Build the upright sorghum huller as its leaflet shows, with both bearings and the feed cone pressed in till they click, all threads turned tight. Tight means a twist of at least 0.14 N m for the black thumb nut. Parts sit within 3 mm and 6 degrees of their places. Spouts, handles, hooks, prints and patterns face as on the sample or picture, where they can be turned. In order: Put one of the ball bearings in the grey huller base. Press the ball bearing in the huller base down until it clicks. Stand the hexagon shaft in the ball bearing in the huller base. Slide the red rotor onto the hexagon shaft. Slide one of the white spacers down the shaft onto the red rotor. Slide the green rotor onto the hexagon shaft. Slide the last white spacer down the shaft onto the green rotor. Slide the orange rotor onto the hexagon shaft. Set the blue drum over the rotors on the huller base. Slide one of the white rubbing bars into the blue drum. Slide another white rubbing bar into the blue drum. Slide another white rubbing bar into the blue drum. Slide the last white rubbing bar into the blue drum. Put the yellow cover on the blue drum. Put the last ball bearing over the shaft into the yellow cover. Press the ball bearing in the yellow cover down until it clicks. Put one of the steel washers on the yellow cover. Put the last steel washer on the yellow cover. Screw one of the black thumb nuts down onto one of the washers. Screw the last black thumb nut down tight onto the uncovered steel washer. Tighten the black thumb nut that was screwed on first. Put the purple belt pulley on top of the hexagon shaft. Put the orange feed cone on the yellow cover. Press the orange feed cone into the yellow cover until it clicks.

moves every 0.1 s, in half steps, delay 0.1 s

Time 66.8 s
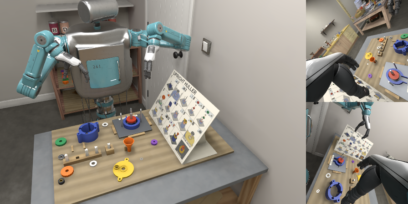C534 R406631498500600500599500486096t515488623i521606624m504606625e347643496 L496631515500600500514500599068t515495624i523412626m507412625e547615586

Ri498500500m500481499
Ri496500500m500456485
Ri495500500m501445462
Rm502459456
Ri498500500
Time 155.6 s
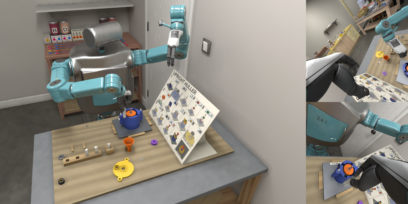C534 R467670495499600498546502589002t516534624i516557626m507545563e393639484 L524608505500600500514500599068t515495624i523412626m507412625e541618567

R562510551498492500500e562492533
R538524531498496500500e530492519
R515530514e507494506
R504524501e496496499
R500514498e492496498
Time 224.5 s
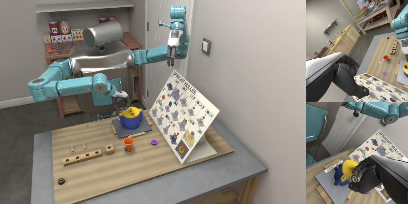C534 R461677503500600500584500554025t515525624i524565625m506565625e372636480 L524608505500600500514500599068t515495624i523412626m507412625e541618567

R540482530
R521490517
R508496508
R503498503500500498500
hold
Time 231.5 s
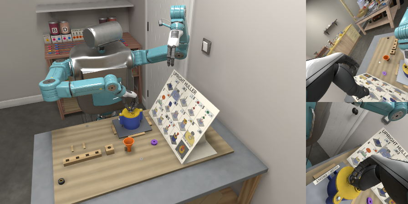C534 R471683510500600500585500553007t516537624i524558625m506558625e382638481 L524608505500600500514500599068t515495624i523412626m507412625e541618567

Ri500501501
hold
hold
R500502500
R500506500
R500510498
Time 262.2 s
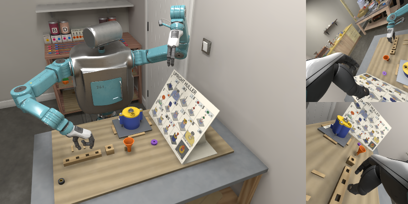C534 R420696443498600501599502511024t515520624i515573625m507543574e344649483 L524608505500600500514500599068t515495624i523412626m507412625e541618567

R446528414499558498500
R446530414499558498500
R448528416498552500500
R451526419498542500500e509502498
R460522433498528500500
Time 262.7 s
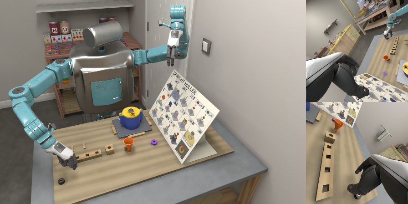C534 R406704421500600501592501462025t515519625i515574625m507543575e341652485 L524608505500600500514500599068t515495624i523412626m507412625e541618567

R473514450
R484510472498504501500
R491504484
R496502493
hold
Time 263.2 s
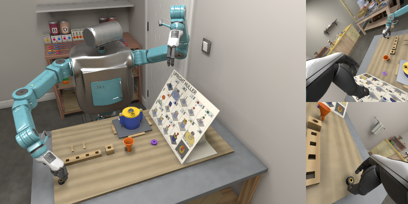C534 R400707411500600500588500453025t515519625i515574625m507543575e345653483 L524608505500600500514500599068t515495624i523412626m507412625e541618567

hold
hold
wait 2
R500508498
R500518498
R502526500
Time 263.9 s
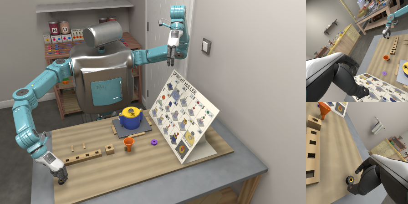C534 R400708411499600500588500453025t515519625i515574625m507543575e345653483 L524608505500600500514500599068t515495624i523412626m507412625e541618567

R500526500
R500520500
R500512500
R500506500
hold
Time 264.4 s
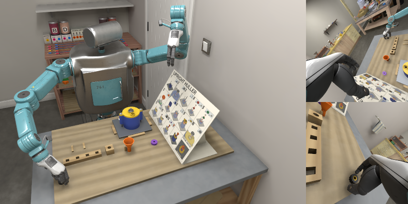C534 R400713411499600500588500453025t515519625i515574625m507543575e346656483 L524608505500600500514500599068t515495624i523412626m507412625e541618567

hold
Rt500503500i500497500
Rt500506500i500495500
Ri500495500
Rt500505500i500495500
Rt500505500i500495500
Rt500505500i500495500
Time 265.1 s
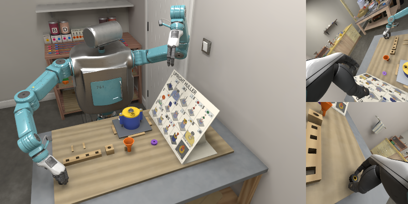C534 R400713411500600500588500453016t515526625i515569626m507543575e346656483 L524608505500600500514500599068t515495624i523412626m507412625e541618567

Rt500505500i500494500
Rt500501499i500497499
Rt500505498i501494498m500500498
Rt500509497i501490497m500500497
Rt501511497m500500497
Rm500500497
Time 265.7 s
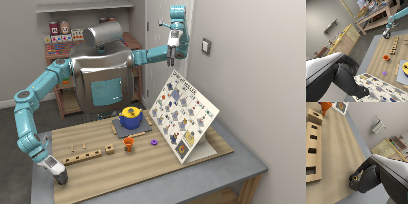C534 R400713411500600500588500453011t515528624i515566625m507543573e346656483 L524608505500600500514500599068t515495624i523412626m507412625e541618567

Ri502490498m500500497
Rm500500497
Rm500500497
hold
R500494500i501490497m500500497
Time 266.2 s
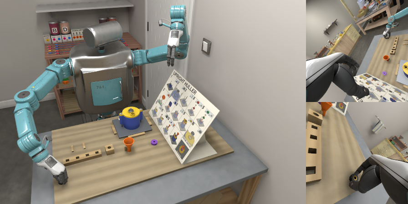C534 R400713411500600500588500453011t516529624i516565626m507544568e346656483 L524608505500600500514500599068t515495624i523412626m507412625e541618567

R502484500
R510468511m500500497
R526456531
R541452553500502500500
R555460572500506500500m500501498e465466510
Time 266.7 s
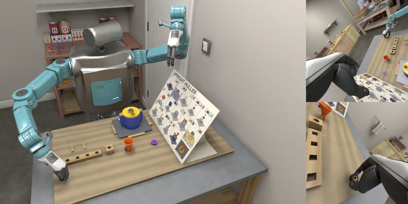C534 R403707414499600500588500453011t516529624i515565625m507544564e344653484 L524608505500600500514500599068t515495624i523412626m507412625e541618567

R565466583500508498500e473466508
R568470586502508499500
R568474586502508500500
R570474586502510500500
R570472586500510498500
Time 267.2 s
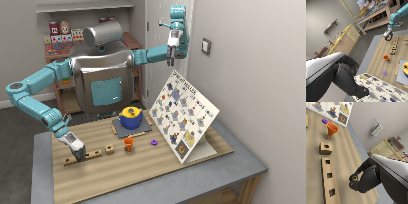C534 R419698434499600500585501448011t516529624i515565625m507545563e338646485 L524608505500600500514500599068t515495624i523412626m507412625e541618567

R568472588500510498500e525478491
R568474586502510500500e536476488
R568474586502508500500e546478486
R568474586502508499500e555482486
R568472586500510498500e560478487
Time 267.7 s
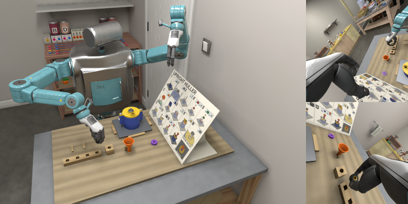C534 R437691457499600500581500441011t516529624i515565625m507545563e346640483 L524608505500600500514500599068t515495624i523412626m507412625e541618567

R568474586500510500500e575476489
R568474586500510500500e580474492
R568474586502508500500e583472497
R568474586502508500500
R568472586500510500500
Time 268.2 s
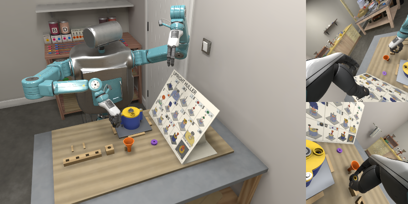C534 R455684479499600500575500434011t516529624i515565625m507545563e365634480 L524608505500600500514500599068t515495624i523412626m507412625e541618567

R568474586500510500500
R569474584500508498500
R568474586500508498500
R565478583500508500500e595470541
R562484578500506500500
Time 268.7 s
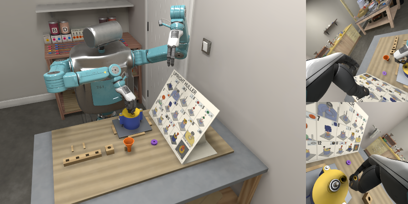C534 R473677501500600500570500428011t516529624i515565625m507545563e390628485 L524608505500600500514500599068t515495624i523412626m507412625e541618567

R551496563
R533510543
R517516523
R506514508
R503508503t500509498
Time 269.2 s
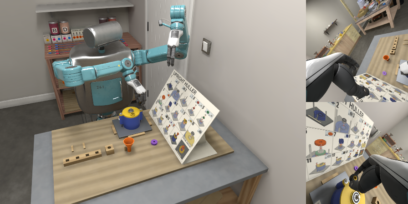C534 R485677515500600500568500426011t516529624i515565625m507545563e406625493 L524608505500600500514500599068t515495624i523412626m507412625e541618567

hold
hold
R499500498500502500500
hold
R500500500
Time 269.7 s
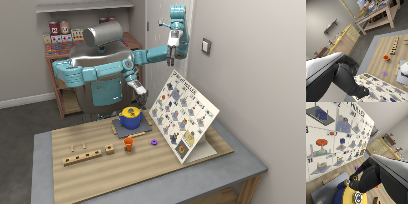C534 R485678516500600500567500426012t515528624i515565625m507545563e407626493 L524608505500600500514500599068t515495624i523412626m507412625e541618567

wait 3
R500502500
R500506500
R500510500
R500512500
R500512500500500498500
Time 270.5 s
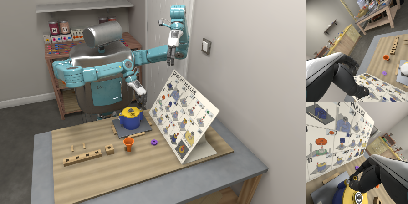C534 R485679516500600500567500426012t515528624i515565625m507545563e407627493 L524608505500600500514500599068t515495624i523412626m507412625e541618567

R500512500
R500510500
R500510500
R500510500
R500512500500500498500
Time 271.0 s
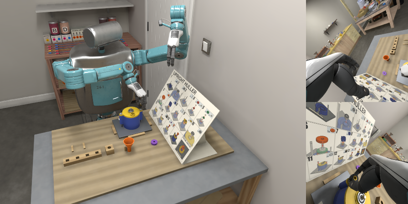C534 R485682516501600500567500426012t515528624i515565625m507545563e407628493 L524608505500600500514500599068t515495624i523412626m507412625e541618567

R500510500
R500508500
R500506500
R500506500
hold
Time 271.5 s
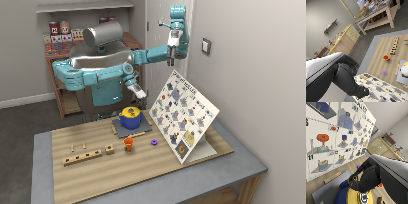C534 R485684516502600500567499426012t515528624i515565625m507545563e407630492 L524608505500600500514500599068t515495624i523412626m507412625e541618567

R500500500
hold
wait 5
R500502500500500502500t500505499i501496499
R500502500499500504500t500499500i500501500
hold
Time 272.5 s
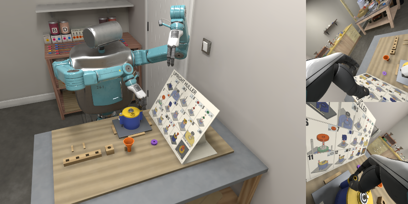C534 R485684516501600500567499426012t515528624i515565625m507545563e407630492 L524608505500600500514500599068t515495624i523412626m507412625e541618567

R504504501t500498500i500501500
R529508507t500498500i500502500
R546508515t500498500
R518504519t501499500
R470500514i500501500m500499502
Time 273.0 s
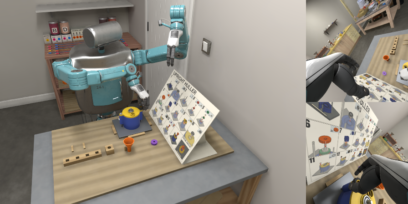C534 R490686517500600500567500426017t515524624i515568625m507545563e412631495 L524608505500600500514500599068t515495624i523412626m507412625e541618567

R438498500t500499500i500501500m500499506
R435498487i500501500m500498507
R450502476500500502500m500500506e456492475
R473502473i501490499m500500504
R512500474
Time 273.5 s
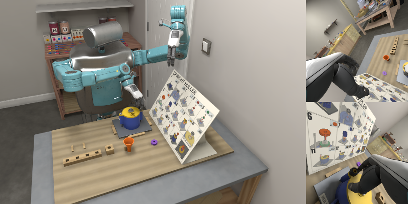C534 R479686516500600500567499426020t515524624i515574626m507543569e404630490 L524608505500600500514500599068t515495624i523412626m507412625e541618567

R545500482i500499500m499500502
R564500499m499500502
R565500513i500501500
R547500525m500501502
R526500529t506511499
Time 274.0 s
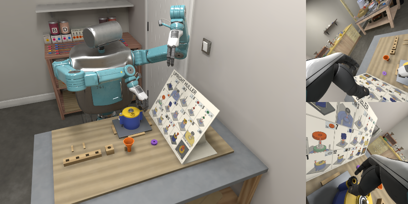C534 R488686514499600500567501426027t510514625i515569625m506543573e410631494 L523608505500600500514500599068t515495624i523412626m507412625e541618567

R488500524t503510499
R455500518t501503500e478488487
R438500502t499500500e459486474
R437500487t499498500
R451502474
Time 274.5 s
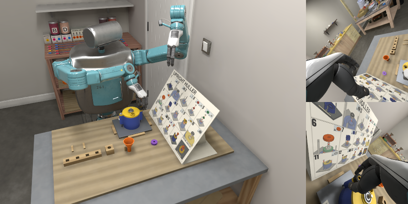C534 R485686519501600499567499426019t516525624i516573626m506544574e409630493 L524608505500600500514500599068t515495624i523412626m507412625e541618567

R473502473i500490499
R512500476i500493499
R545500482i500499500
R564500497
R565500511
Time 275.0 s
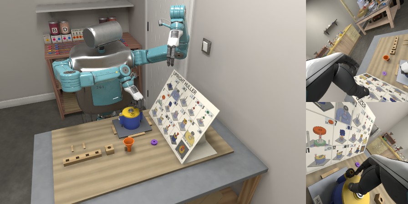C534 R482686513500600500567500426018t515524624i515569625m506544574e404631490 L524608505500600500514500599068t515495624i523412626m507412625e541618567

R547498525
R526500529t505511500e526494520
R488500524t503510499
R455500518t501503500
R438498502
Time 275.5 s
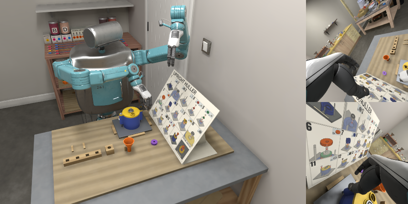C534 R491686518499600500567500426018t516524624i516570625m506544574e413631496 L524608505500600500514500599068t515495624i523412626m507412625e541618567

R437500487t499499500
R450502476t499499500
R473502473i500491499
R512500474i500492499
R546500480i500498500
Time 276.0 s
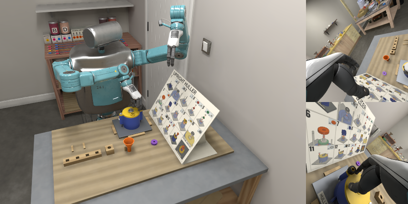C534 R478686515500600500567499426019t515524624i515571626m506544574e403630489 L523608505500600500514500599068t515495624i523412626m507412625e541618567

R564502499e543498526
R565500513i500502500
R547498525t503503500
R527500527t505510500
R488500524t503510499
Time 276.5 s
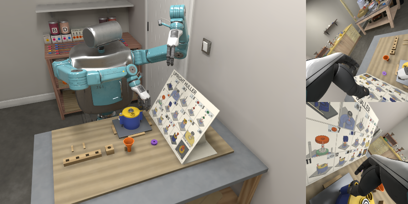C534 R491686515499600500567500426025t514517625i515570625m506544574e412631495 L523608505500600500514500599068t515495624i523412626m507412625e541618567

R455500518t501503500
R436498501t499500500
R435500487
R450502476t499499500i499496500
R475502474t500499500i500490499
